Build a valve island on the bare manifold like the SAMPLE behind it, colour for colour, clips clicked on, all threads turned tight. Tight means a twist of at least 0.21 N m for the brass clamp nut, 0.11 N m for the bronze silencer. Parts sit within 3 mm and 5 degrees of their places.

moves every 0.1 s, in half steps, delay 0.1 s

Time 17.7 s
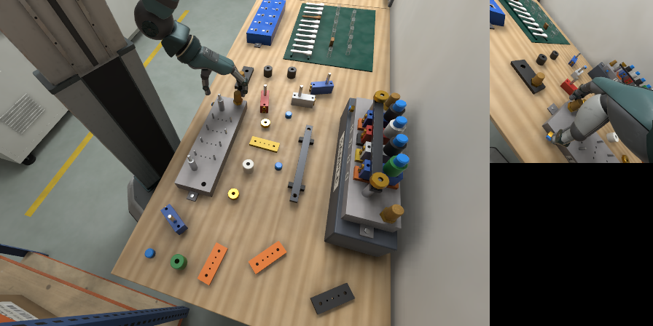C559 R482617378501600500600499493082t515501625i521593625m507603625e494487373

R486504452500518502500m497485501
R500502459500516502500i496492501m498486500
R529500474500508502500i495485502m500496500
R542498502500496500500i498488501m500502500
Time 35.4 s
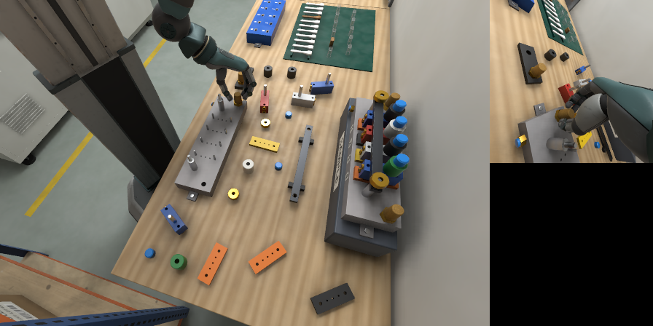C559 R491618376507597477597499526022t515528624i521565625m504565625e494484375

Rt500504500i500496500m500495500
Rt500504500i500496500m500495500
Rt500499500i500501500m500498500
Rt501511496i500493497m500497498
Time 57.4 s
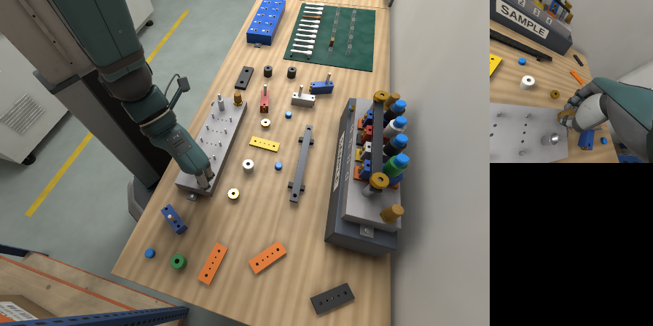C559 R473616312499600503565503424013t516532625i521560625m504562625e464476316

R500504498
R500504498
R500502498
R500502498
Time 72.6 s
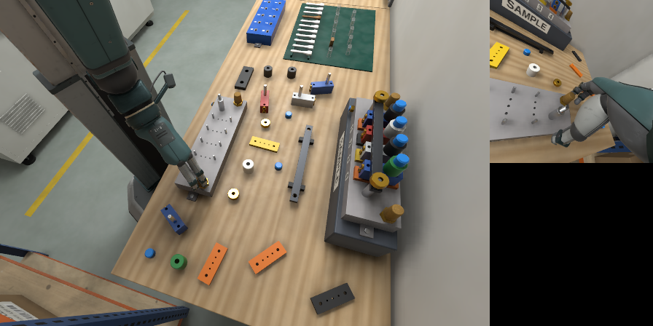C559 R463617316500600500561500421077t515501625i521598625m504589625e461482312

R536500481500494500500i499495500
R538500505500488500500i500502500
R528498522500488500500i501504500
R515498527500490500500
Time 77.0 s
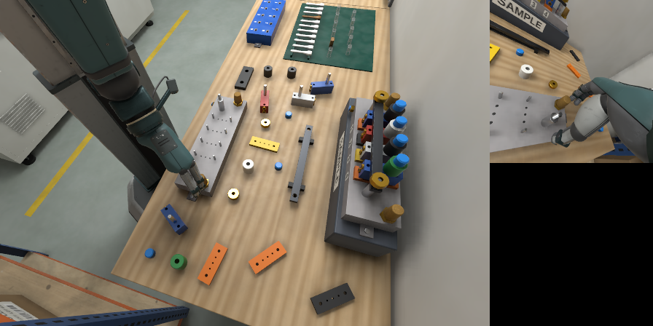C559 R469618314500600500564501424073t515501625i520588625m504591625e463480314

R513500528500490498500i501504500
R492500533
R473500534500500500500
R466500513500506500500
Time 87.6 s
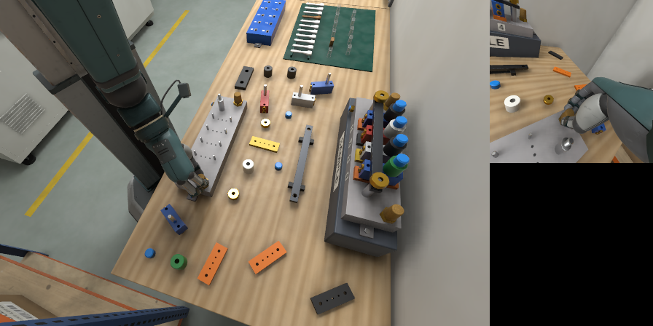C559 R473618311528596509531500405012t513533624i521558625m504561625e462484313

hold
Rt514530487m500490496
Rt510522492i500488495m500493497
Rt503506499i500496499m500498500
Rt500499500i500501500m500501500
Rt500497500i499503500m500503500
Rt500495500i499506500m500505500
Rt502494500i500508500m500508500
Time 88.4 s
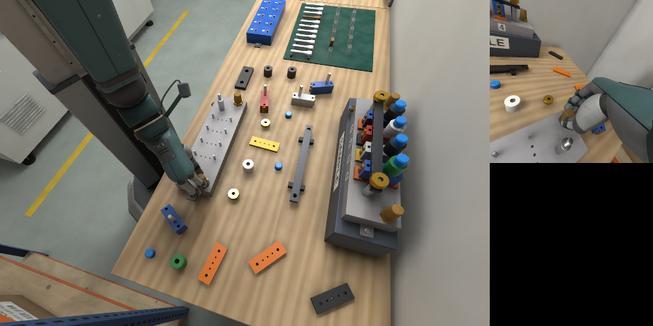C559 R473618311528596509531500405019t512529624i521562625m504564625e462484313

Rt502496500m500504500
Rt502499500
Ri500501500
hold
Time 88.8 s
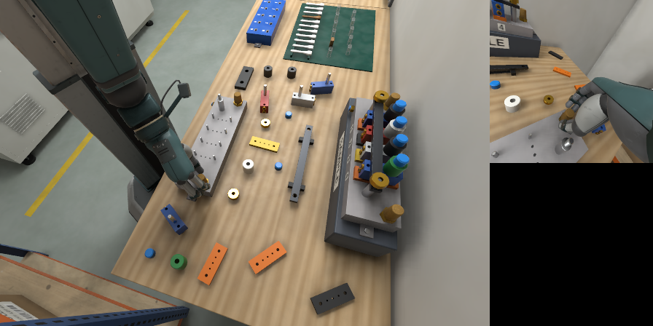C559 R473618311528596509530500405027t515525624i521568625m504568625e462484313

hold
R500500500497494503500t500499500i500501500m500501500
R500500500492486508500
R500500500489476515500
R502500501486468520500
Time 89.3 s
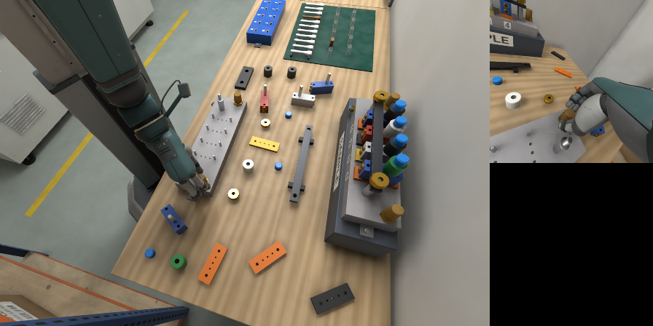C559 R473618311519598506542498409029t515525624i521569625m504569625e463484313

R505498503483462523500
R505500505482460525500
R505500505482458525500
R505500503483460523500
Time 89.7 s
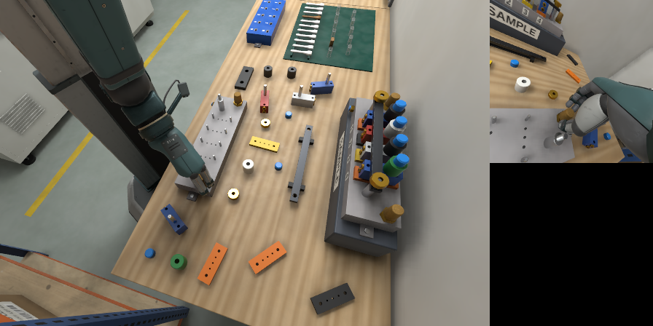C559 R473618311504600498564496424029t514525624i521569625m504569625e465481315

R505500503483462523500
R503500505485464520500
R503500503487472516500
R501500504492482510500
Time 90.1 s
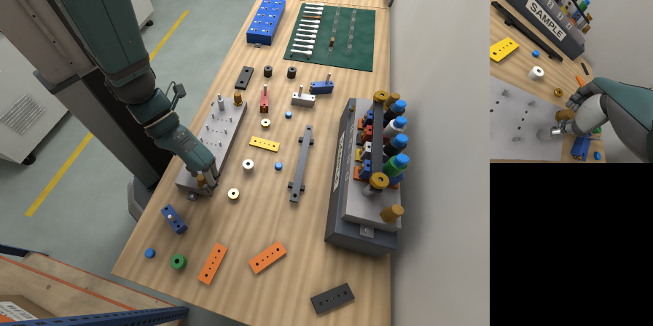C559 R473618312491599486582499443029t514525624i521569625m504569625e466480317

hold
R500500500
R502500500500500500500
hold
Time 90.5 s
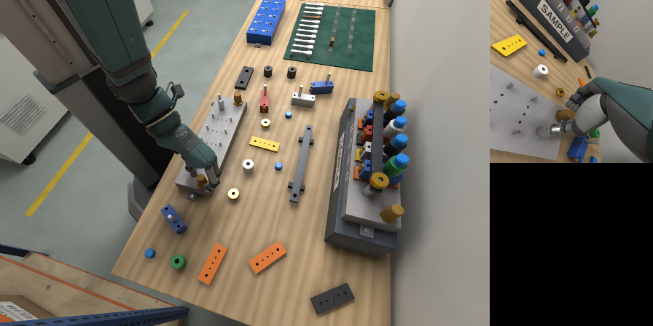C559 R473618312490598484584500446029t514525624i521569625m504569625e467480317

R500500500
hold
Rt501506500i500495500m500495500
hold
Ri500495500m500495500
Rt500504500i500495500m500495500
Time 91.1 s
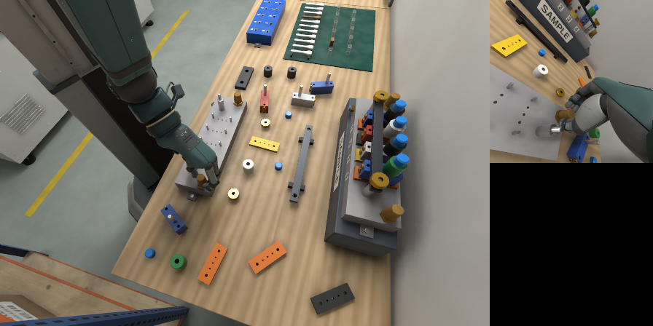C559 R473618312490598484584500446020t515529624i521565625m504565625e467480317

Rt500499500i500495500m500495500
Rt500499500i500495500m500495500
Rt500501500i500499500m501500500
Rt501513496i500493497m500497498
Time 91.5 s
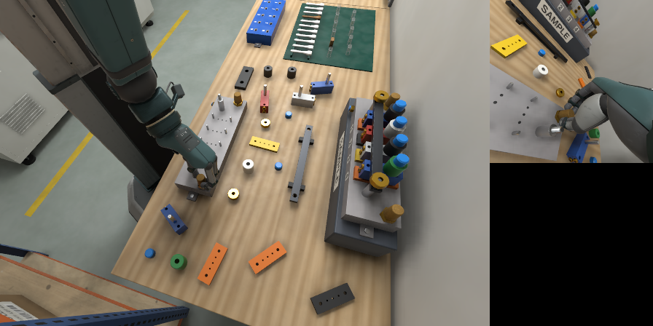C559 R473618312490598484584500446016t515530625i521561626m504560625e467480317

Rt502524492i499486494m500494497
Rt503530488i499481492m500490496
hold
hold
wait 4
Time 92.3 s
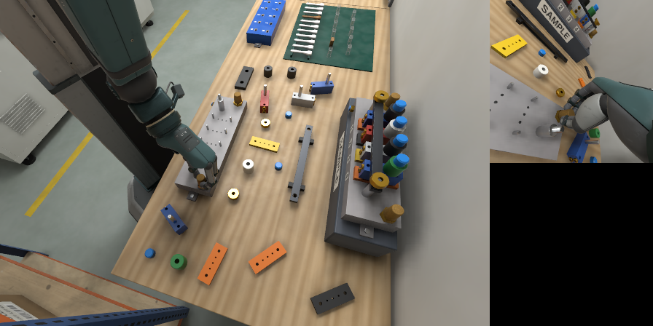C559 R473618312490598485584500446011t515533624i522559625m504559625e467480317

R501500498
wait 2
R501500498507512494500
R501498496514524490500
R500498494516530488500
R499498494515532486500
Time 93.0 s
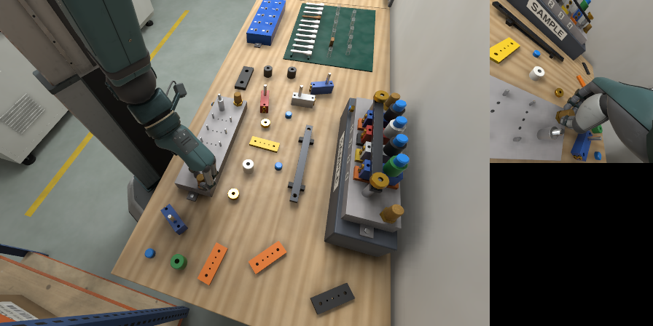C559 R473618312494600493576500435011t514532624i522558625m504559625e466479316

R499498494515532484500
R499498494515532484500
R497498495513532484500
R497498495512532483500t508529488m501490495
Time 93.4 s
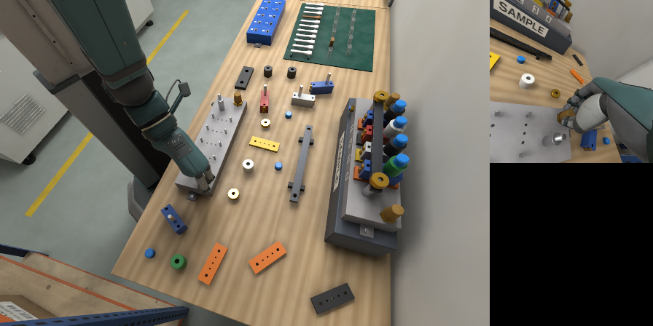C559 R473618312504600504560500420011t511533624i522558625m504560625e464480315

R497498495512532481500
R497498495510530481500
R497498497507520488500t511528488
hold
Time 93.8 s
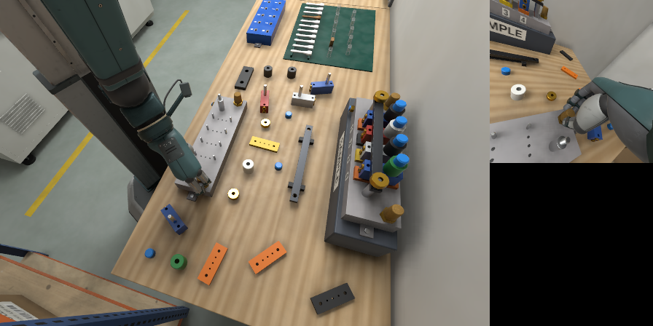C559 R473618312517598508544500410011t509533624i522557625m504561625e463482314

R499498496
Rt513528488m500488495
hold
Rt514529488
hold
Rt515529488
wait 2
R500500500500500500500t516529487
hold
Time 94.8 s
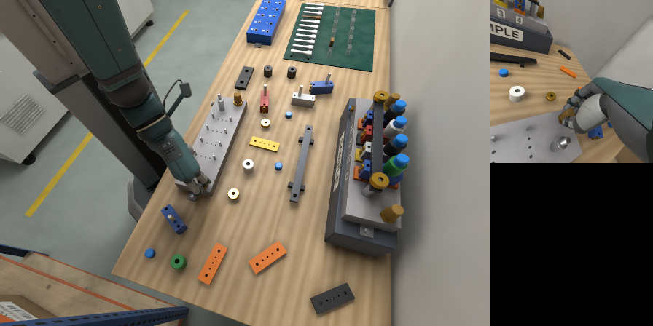C559 R473618311517598509543501410011t510533624i522557625m503560625e463482314

hold
R500500498
R500500500500500500500
Rt517529487
hold
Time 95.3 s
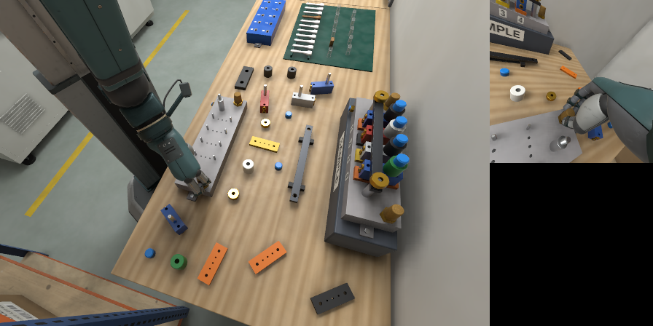C559 R473618312516598508544500410011t511533624i522557625m503561625e463482314

hold
Rt509521492i498488495m501492497
Rt492496502i500499500m500499500
Rt488483506i501504501m500504501
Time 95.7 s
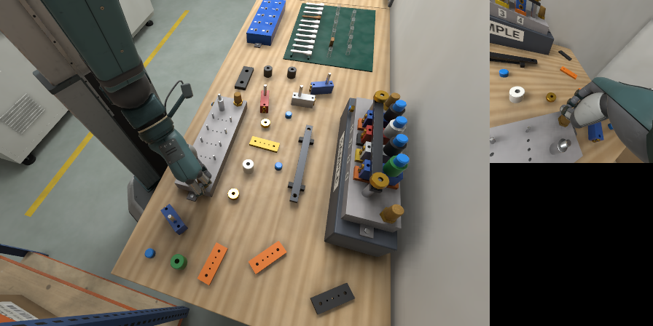C559 R474618311517598508544500410000t527546620i522556624m503559624e463482314

Rt488482505i501506501m500506501
Rt489482503i501508500m500507500
Rt488487500i500509500m501509500
Rt494493500i499507500m501504500
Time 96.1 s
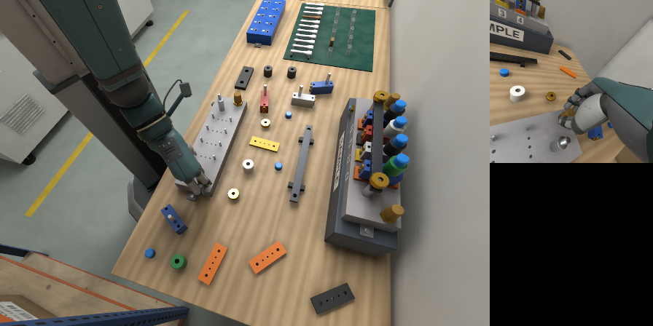C559 R473618311516598509544500410024t515527624i523564625m503567625e463482314

Rt499498501i499504501
Rt502501501
Ri499500500
hold
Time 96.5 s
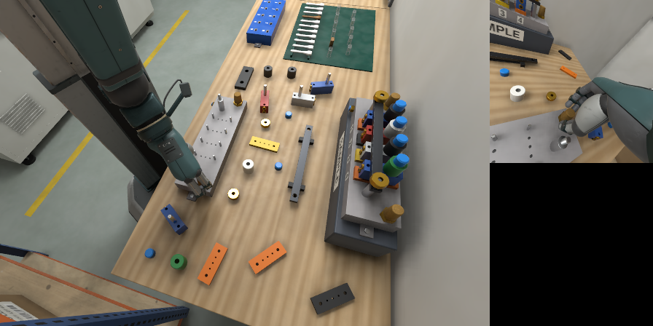C559 R473618312516598509544500410028t514525625i521568625m504568625e463482314

Rt501501500
hold
R500496498
R495480495500504498500
R492464494
R495458497497496503500
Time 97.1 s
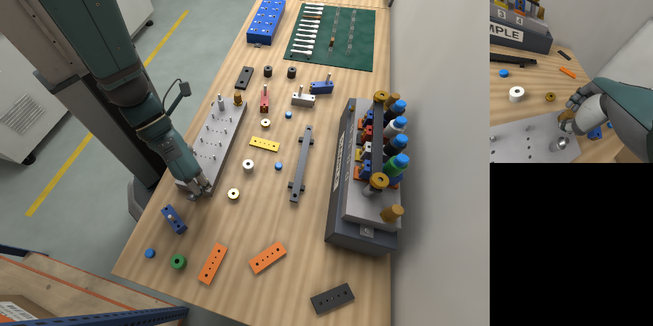C559 R473616311517598508542500409027t515525625i521567625m504568625e462478314

R498462499494488508500
R500470498494486510500
R500480500496488507500
hold
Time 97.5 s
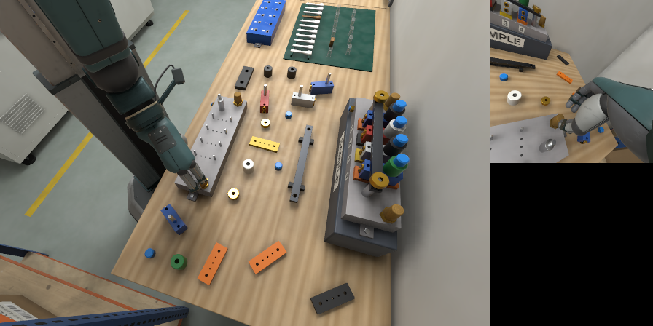C559 R472608310512599506549499413027t515525625i521567625m504568625e461471315

R500498500498498500500
R500500500
hold
hold
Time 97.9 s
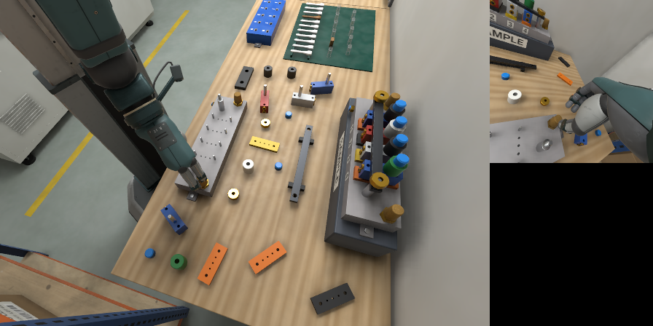C559 R472608310511599505551498414027t515525625i521567625m504568625e461470315

hold
R500496500
R500492500
R500492500
hold
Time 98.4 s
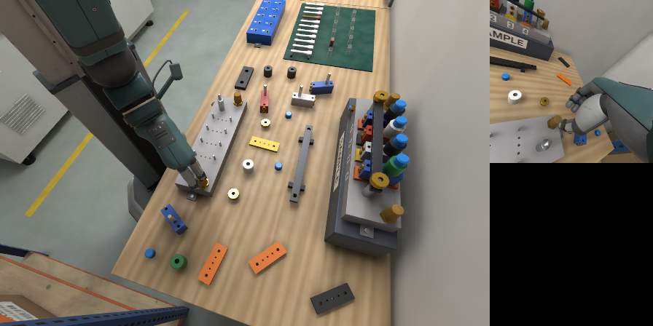C559 R472606310511599505551498414027t515525625i521567625m504568625e461469315

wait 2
Rt500499500i500502501m500499500
Rt500491501i499511502m500492496
Rt500478502i497525502m501479478
Rt500469499i495530499m502478462
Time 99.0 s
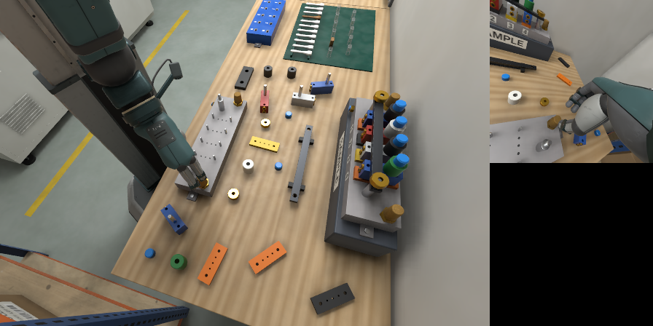C559 R472606310511599505551498414038t515516626i520581628m505557617e461469315

Rt500472497i495525496m501488461
Ri498514496m501497474
Ri499506498m501498491
Rm500499495
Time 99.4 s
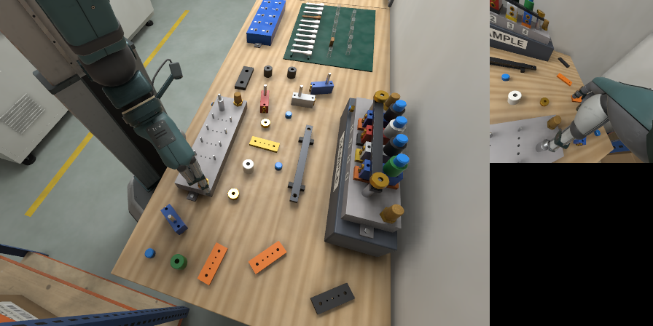C559 R472606310511599505551498414069t515489623i516603625m506544578e461469315

hold
hold
R511494510498494500500t501507502i500496501
R526490522498486500500t501519504i500485504m500500497
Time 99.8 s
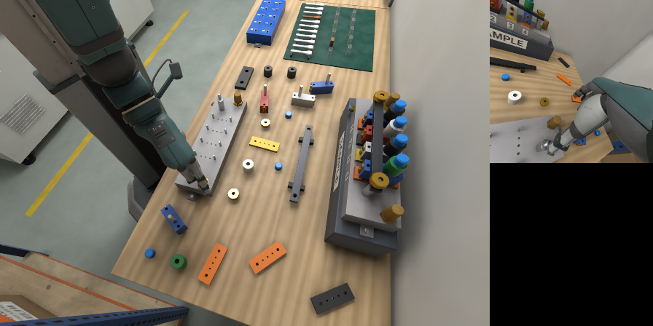C559 R472606311511599505551498414071t515488623i515606624m506543575e462469316

R549500539496476501500t500507502i500495502m500500499
R567516553494468500500t500497499i500501500
R577526561492464500500m500500501
R580528564491464498500m500500501
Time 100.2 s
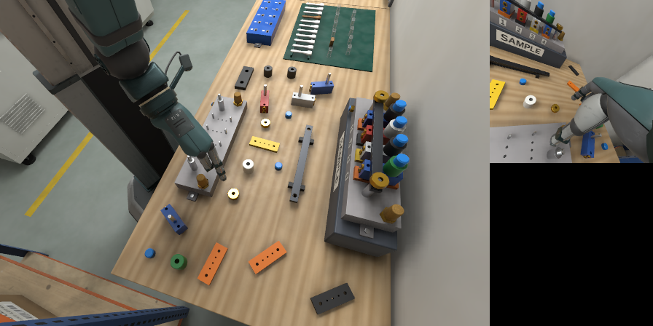C559 R483608319510599503566495425061t515496625i515600626m506543573e472472325

R583528568493464498500
R585530569493464498500
R587530569491464498500
R585528569491466496500
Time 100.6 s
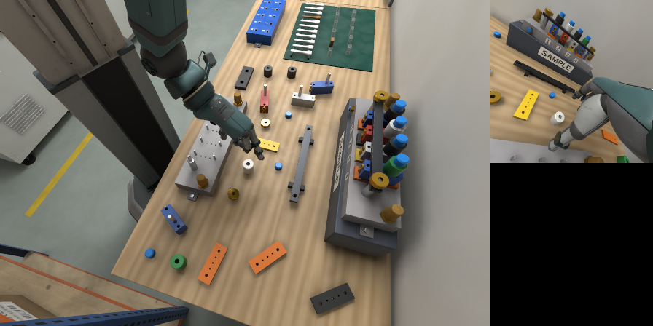C559 R502615334511599499585490448064t515493624i515601625m506543574e483478339

R581526568493468496500
R576526565493472496500
R561522553495478497500
R542514537497484497500
